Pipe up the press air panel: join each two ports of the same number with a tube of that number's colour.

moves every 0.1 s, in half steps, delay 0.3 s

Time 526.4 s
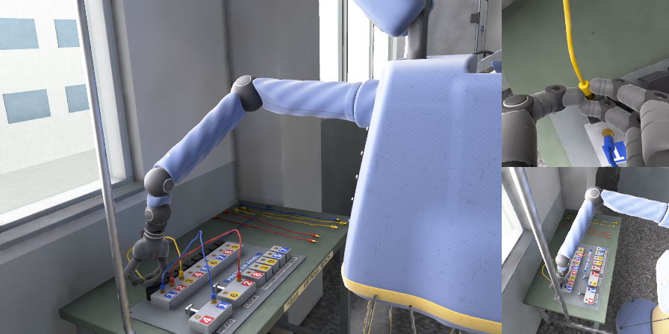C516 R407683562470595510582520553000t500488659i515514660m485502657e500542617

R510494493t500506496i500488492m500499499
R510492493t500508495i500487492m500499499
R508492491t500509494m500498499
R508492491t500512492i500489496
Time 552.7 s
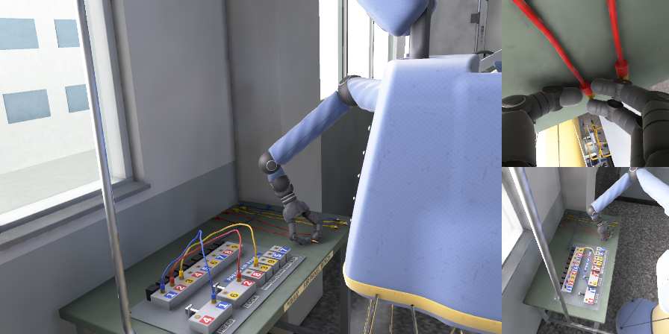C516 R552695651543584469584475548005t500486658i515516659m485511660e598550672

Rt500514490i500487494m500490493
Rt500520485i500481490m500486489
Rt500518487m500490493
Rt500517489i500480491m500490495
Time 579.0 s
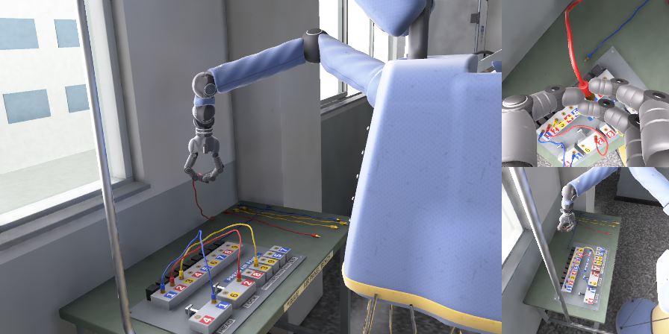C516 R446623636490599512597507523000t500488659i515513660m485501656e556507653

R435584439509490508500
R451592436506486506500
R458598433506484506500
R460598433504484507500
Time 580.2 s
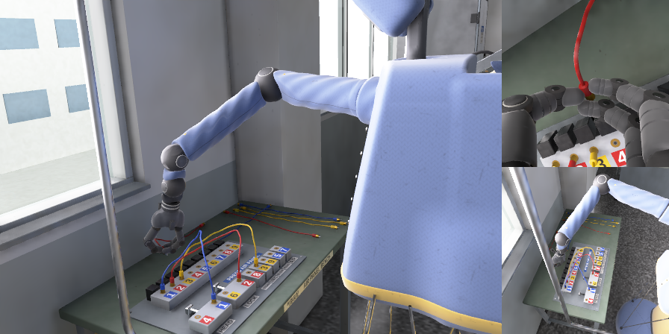C516 R417676596472595513584518550000t500488659i515513660m485501656e521539638

R501498497498498501500t500502499i500491495m500504502
Rt500503499m500503502
Rt500504498i500489494m500502501
Rt500506497i500488493m500501501
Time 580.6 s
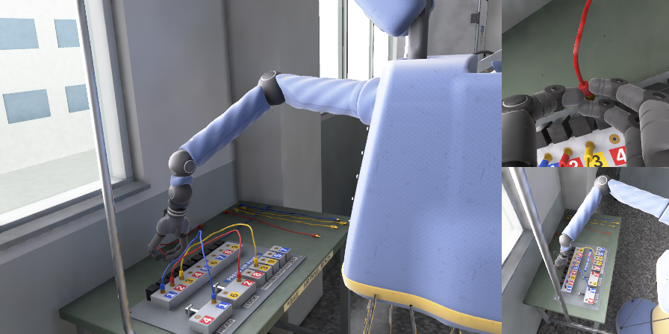C516 R419678594470595510582520553000t500487659i515513660m485501657e523541640

hold
hold
R502496499
hold
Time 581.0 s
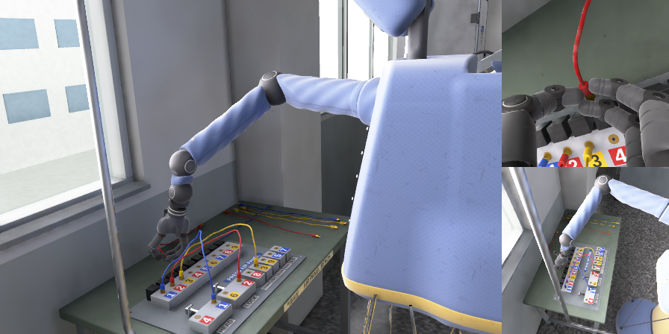C516 R419678594470595509582521553000t500487659i515513660m485501656e523541640

hold
hold
R514514491
R525528486502502499500
R523524487
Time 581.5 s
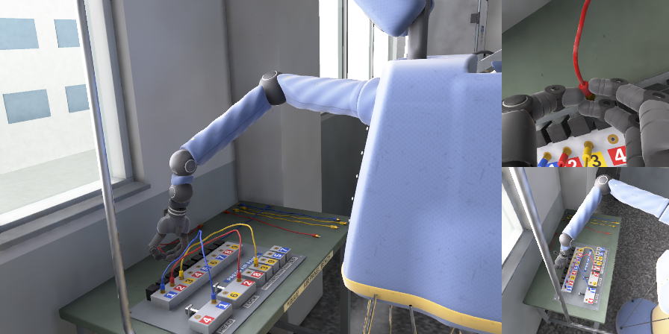C516 R419678594470595509582521553000t500487659i515513660m485501656e523541641

R514510490
R508502493
R508498493
R508498493
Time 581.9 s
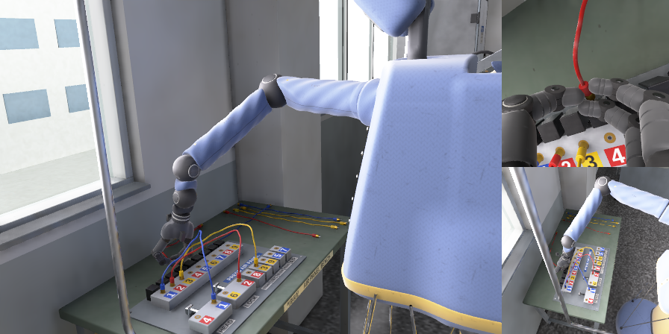C516 R423683593470595510583520552000t500487659i515513660m485501656e523543641

R508498493t500508495i500491496m500500501
R510496493i500490496m500499500
R510494493t500510494i500489495
R512490492t500511493i500487494m500498499
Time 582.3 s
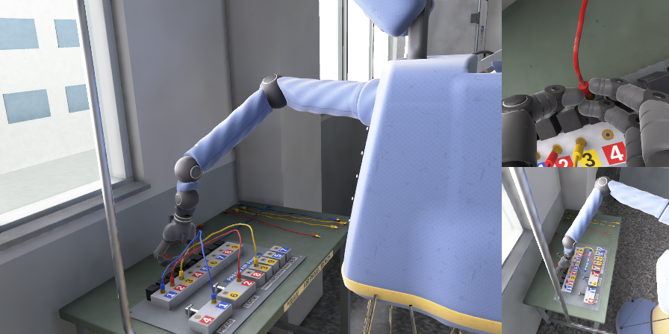C516 R425683592470595510583520552000t500487659i515513661m485502657e524543641

R512490492t500512492m500497498
R512492490i500486493
R512494490
R508494493
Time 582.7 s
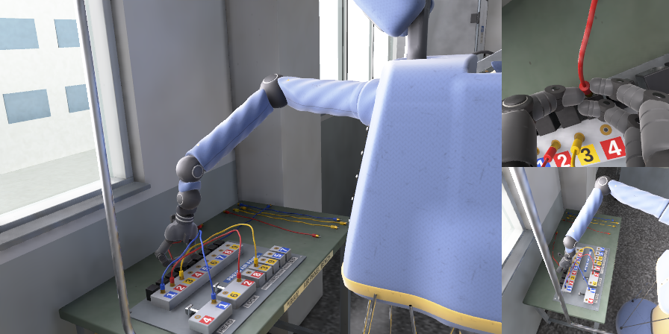C516 R426682591470595510583520552000t500487660i515514662m485501657e525543642

hold
R505498496
hold
hold
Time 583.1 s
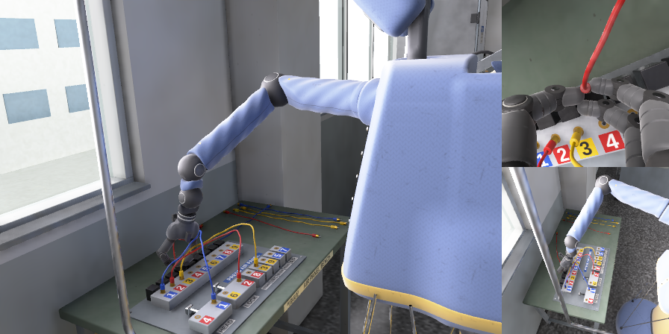C516 R428681590470595511583520553000t500487660i515514662m485500657e525542642

hold
hold
hold
hold
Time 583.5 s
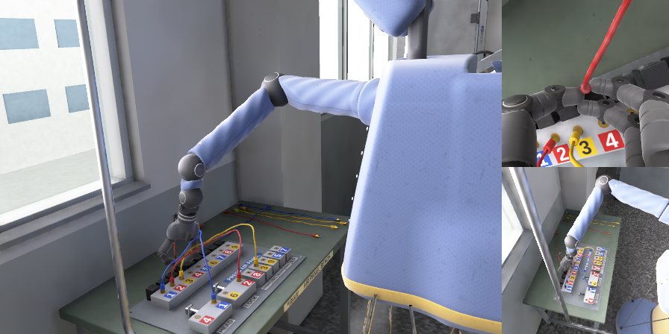C516 R428681590470595511583520553000t500487660i515514662m485500657e525542642

Rt500515490i500483491m500496498
Rt500521485i500478487m500491494
Rt500524482i500475485m500489493
hold
Rm500489493
R505498494
Rm500490492
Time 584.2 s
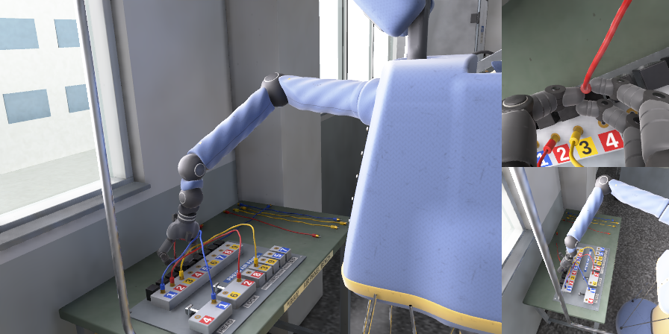C516 R428681590470595511583520553000t500488660i515515663m485499656e525542642

hold
hold
hold
R503496497
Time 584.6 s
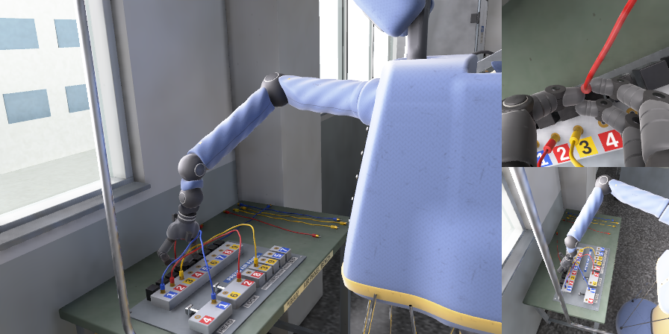C516 R428681590470595511583520553000t500488660i515515663m485498657e525542642

R503492497e500498500
R503486497e500494500
R505480494500502500500e497490497
R508482491507514502500
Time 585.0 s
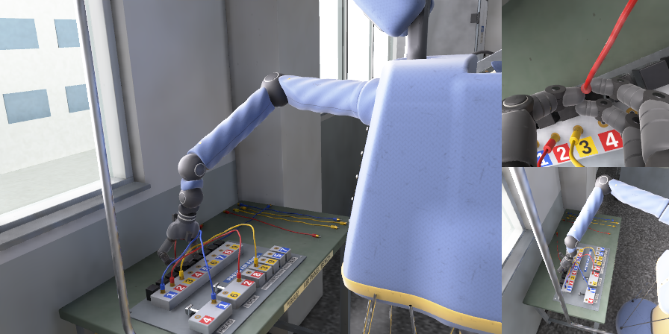C516 R428681590470595511583520553000t500488660i515515663m485498657e525542642

R513486488514526504500
R515486487518532505500
R515488487521536502500
R514490490519532500500
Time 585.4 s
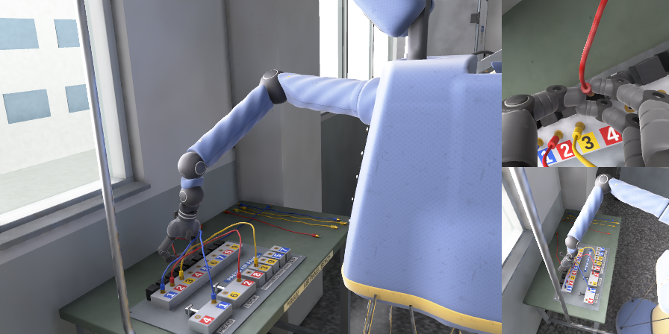C516 R430678589470594518587520545000t500490659i515514662m485498657e522539639

R510492491517524501500
R506494494511514501500
hold
Rt500520486i500477487m500492494
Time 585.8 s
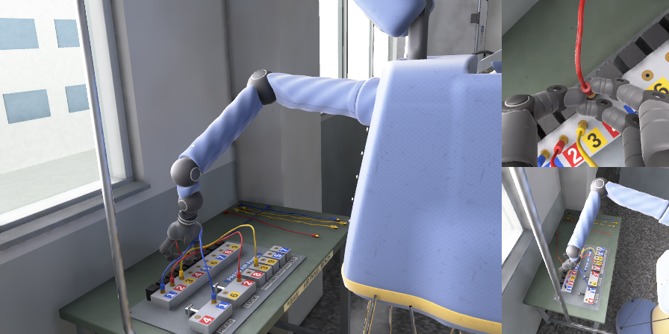C516 R433676588474590536595517526000t500490659i515514662m485498657e511539629

Rt500517489i500479489m500494496
Rt500514491i500482491m500497497
Rt500511493i500484492m500498499
hold
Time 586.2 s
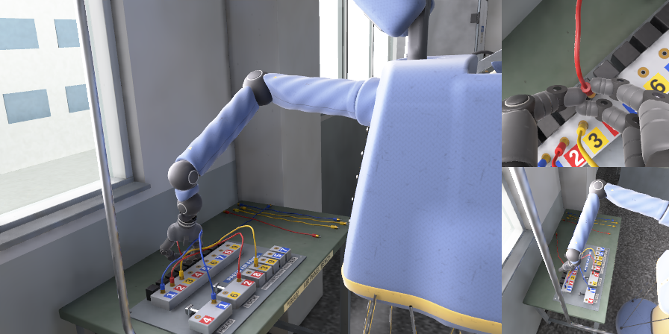C516 R433676588474589538595517525000t500490659i515514663m485498657e510539627

hold
R501498497
hold
hold
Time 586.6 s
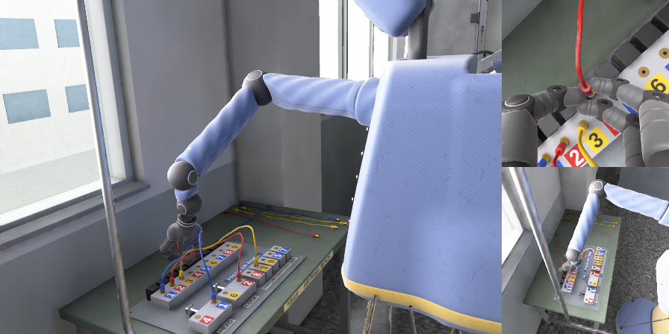C516 R433676588475589538595517525000t500489659i515514663m485499657e509539627

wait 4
R519502486506500506500
R534508475512500513500
R532514473512500511500t500514491i500482491m500496497
R521516481509500508500t500516488i500480489m500494495
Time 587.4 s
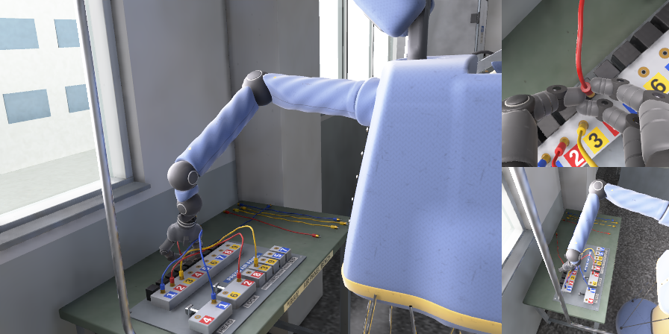C516 R434676587473588539595518525000t500489659i515514663m485499657e509539627

R510512491t500513491i500483491m500496497
R503506497t500511492i500484492m500498498
R501502497
R501504497
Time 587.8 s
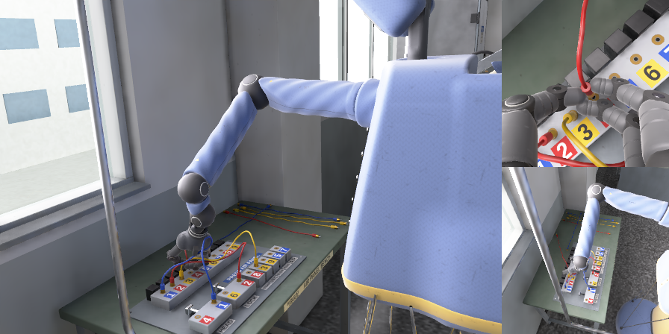C516 R439680583467583545594523526000t500489659i515514663m485499657e505542623

R501504497e500504500
R501504497e500504500
R501502496e500504500
R500504494
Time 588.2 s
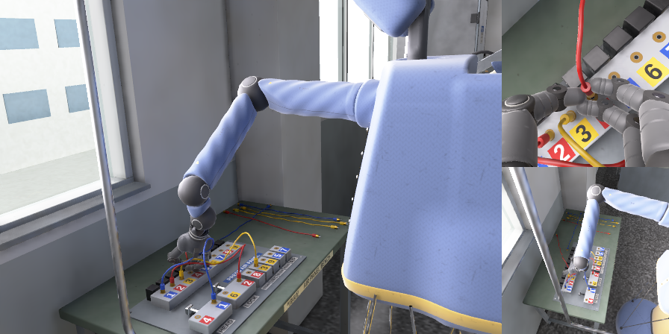C516 R439681584467583545594523526000t500489659i515514663m485499657e505543623

R503504497
R506504500t500513492i500483491m500496497
R503502497t500515490i500481490m500495496
R500502494t500517488i500479488m500493495
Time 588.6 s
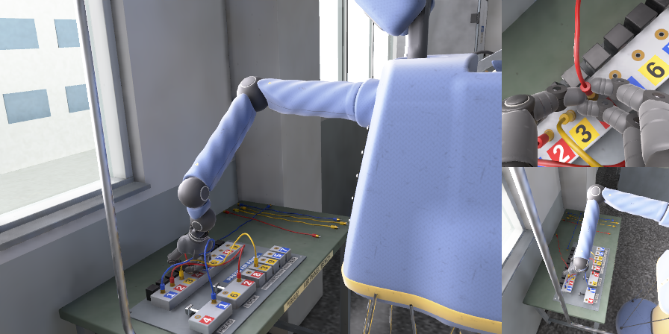C516 R439682583467583545594523526000t500489659i515514663m485499657e505543622

Rt500519487i500478488m500491494
R503502497t500521485i500476486m500490493
Rt500523483i500475485m500488491
hold
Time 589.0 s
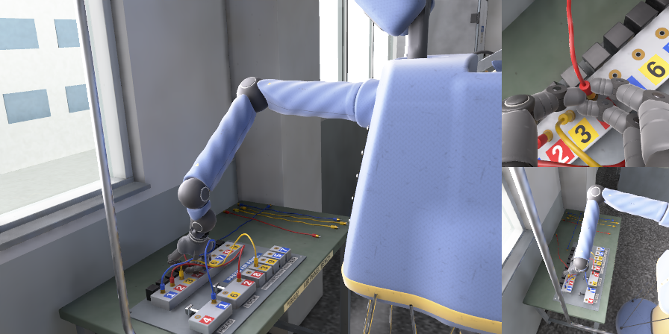C516 R439682583467583545594523526000t500489659i515514662m485499657e504543622

hold
R508502493
R512502490
R511504488
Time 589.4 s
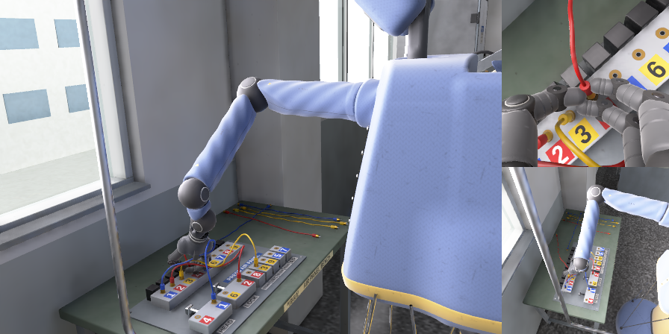C516 R439682583467583545594523527000t500490659i515514662m485499657e505543622

R512506484
R514506483
R513508488
hold
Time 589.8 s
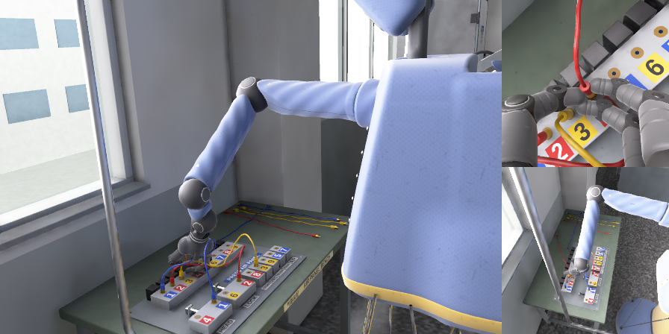C516 R440682582467583545594523527000t500489659i515514662m485498657e504544622

R508506491
hold
hold
hold
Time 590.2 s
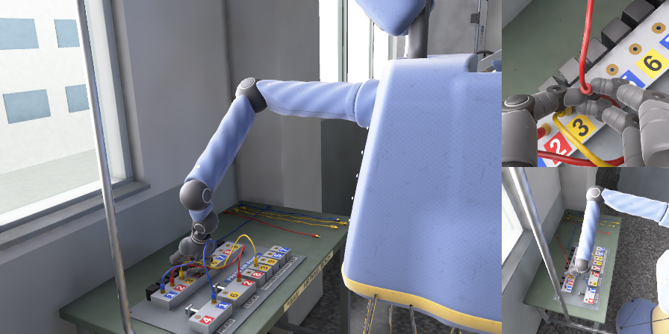C516 R440682581467583545594523527000t500489659i515515663m485498657e504544621

R505502494
R503498495
R503494495
R501492497
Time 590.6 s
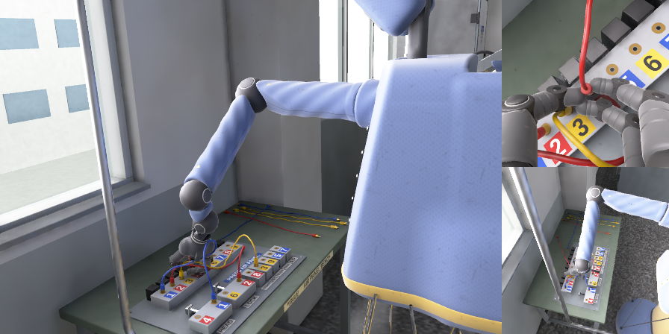C516 R440682581467583545594523527000t500489659i515515663m485498657e504544621

R499492498
R498494501t500520486i500476486m500491493
Rt500516488i500479488m500494495
Rt500513491i500481490m500496497
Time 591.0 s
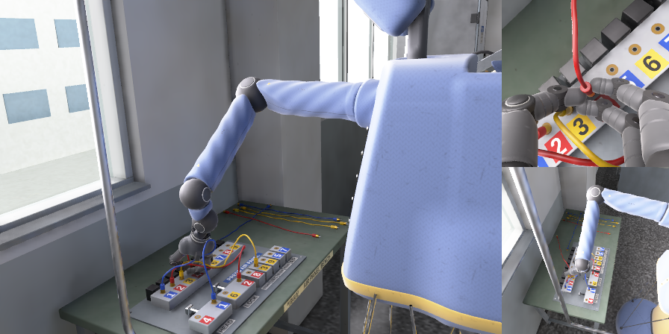C516 R440682581467583545594523527000t500490659i515515663m485498657e504543622

Rt500511493i500483492m500498498
hold
R499494496
R496482499498498501500t500509494i500485492m500499499
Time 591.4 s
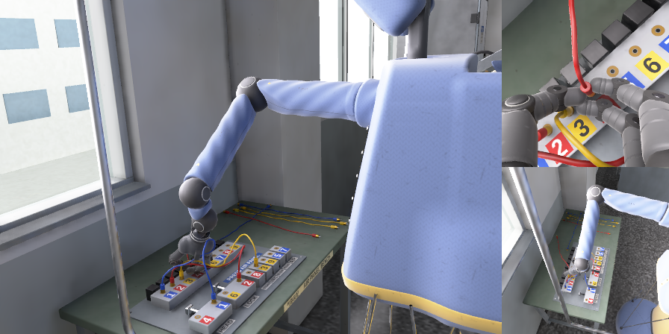C516 R440681582467583545594523526000t500490659i515515663m485499657e504543622

R489470505495494497500t500508495i500486493m500500499
R467472523485484492500
R443482539476472489500t500507496i500487494
R433490546471466488500t500508495i500486493e575496573
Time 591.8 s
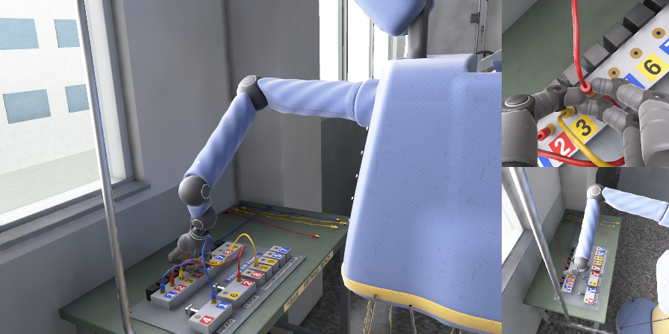C516 R439678582467584542593522528000t500489659i515515664m485500658e506541624

R433496546474466489500t500509494i500485492m500498499
R444500534481470491500t500510494
R459504523488476495500t500511493i500484491m500497498
R478502511494488500500i500483491m500496498
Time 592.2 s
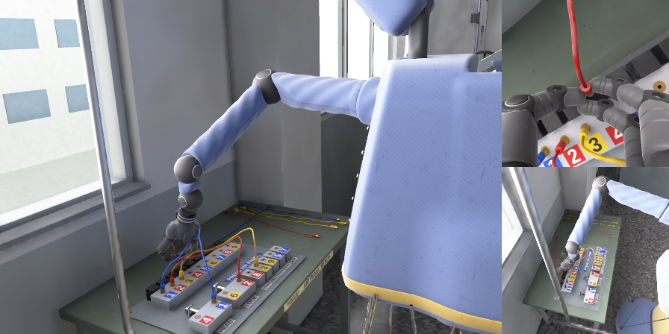C516 R425677591469593519587520544000t500489659i515515664m485500657e520539638

Rt500512492
Rt500511493i500484491m500497498
Rt500507496i500487494m500500499
R499498498500498500500t500506496i500488494m500501500
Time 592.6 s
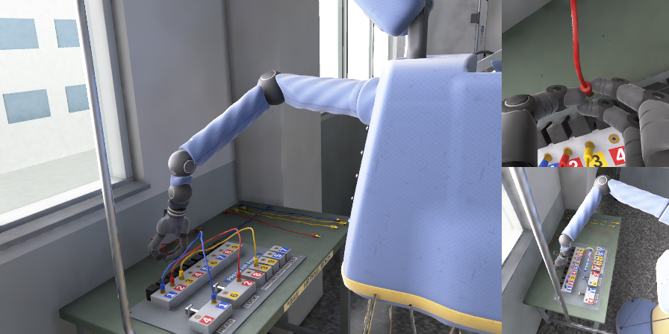C516 R419678594470595511583520552000t500489659i515515664m485500658e522540640

hold
R501498497500500500500
hold
hold
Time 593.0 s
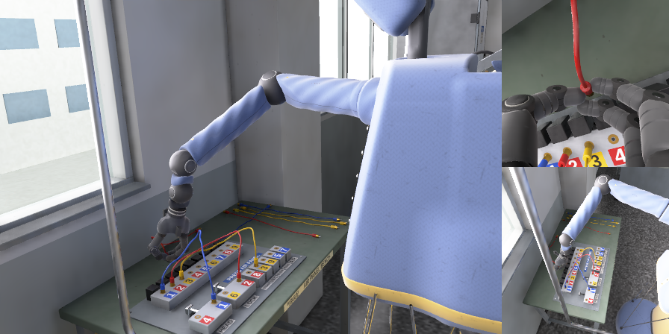C516 R419678594470595510582520553000t500489659i515515664m485500658e523540640

R503498497
R512502492
R521508487
R524510484
R523510487
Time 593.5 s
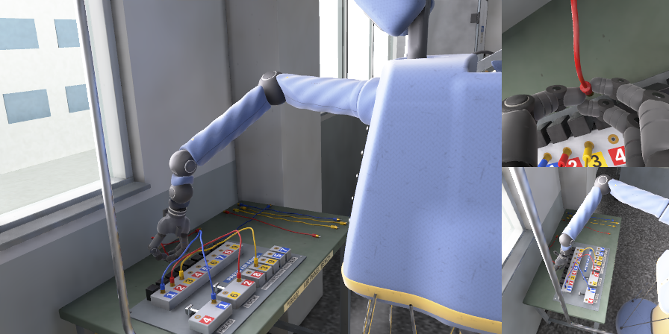C516 R420678594470595510583520553000t500489659i515515664m485500658e523541641

R515508489
R512504490
R508500493
R507498496
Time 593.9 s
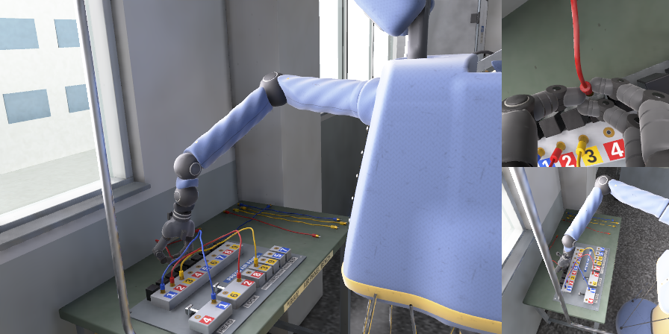C516 R425681592470595510583521553000t500489659i515515664m485500658e524542641

R508498493
R508498493
R508498493
R508498493
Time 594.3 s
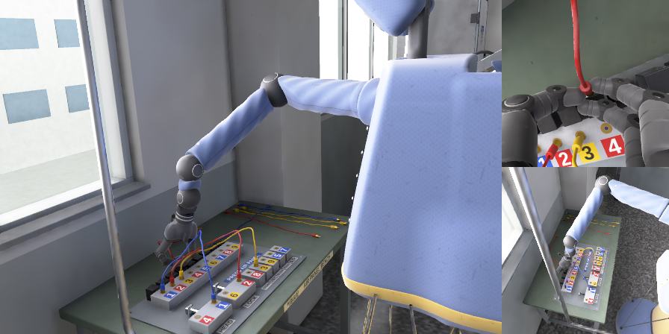C516 R426682591470595510583521553000t500489659i515515664m485500658e525542642

R508496493t500509495i500487494m500499500
R506496494t500510494i500486493m500498499
Rt500511493i500485492
Rt500512492m500497498
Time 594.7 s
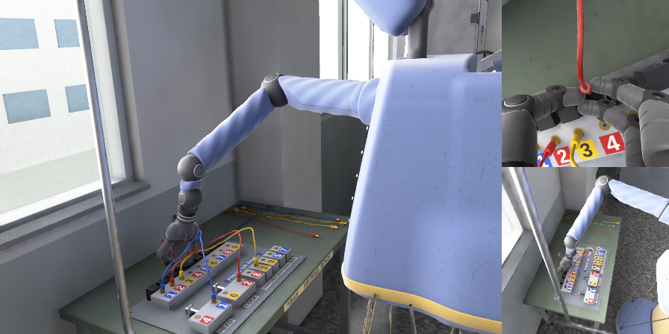C516 R428682590470595510583521553000t500488660i515515664m485500658e525542642

Rt500513491i500483491
hold
Rm500497498
hold
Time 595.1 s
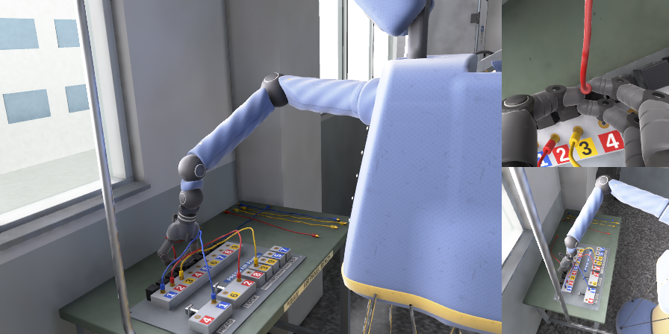C516 R428682590470595510582521553000t500488660i515515664m485500658e525542642

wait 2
Rt500519487i500479488m500492495
Rt500524482i500474484m500488492
R505496494t500524481m500488491
Rt500524481i500473483
R506498494
